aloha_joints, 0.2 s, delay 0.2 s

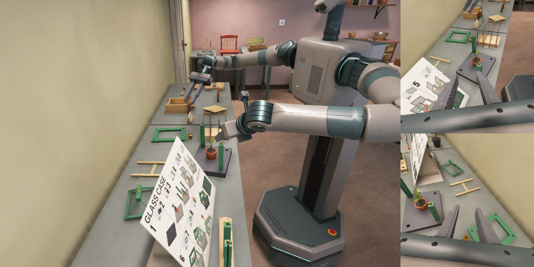R joints 49 67 -44 122 -111 55 15, 640 -289 257, 63 44 -64, 58 -82 0, 40. L joints 93 57 -96 97 -47 54 -59, 635 189 284, 8 -76 -64, -100 -10 0, 46. Torso joints 744. Base. Camera 936 887 724, -25 -84 -49, -95 30 -4
[1.627, 0.986, -1.672, 1.691, -0.827, 0.939, -1.037, 0.36, 0.852, 1.161, -0.773, 2.123, -1.942, 0.957, 0.257, 0.31, 0.744, 0.000, 0.000, 0.000]

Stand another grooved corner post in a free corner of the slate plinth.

[1.666, 1.155, -1.722, 1.744, -0.980, 0.774, -0.774, 0.36, 0.852, 1.160, -0.773, 2.122, -1.943, 0.957, 0.257, 0.31, 0.744, 0.000, 0.000, 0.000]
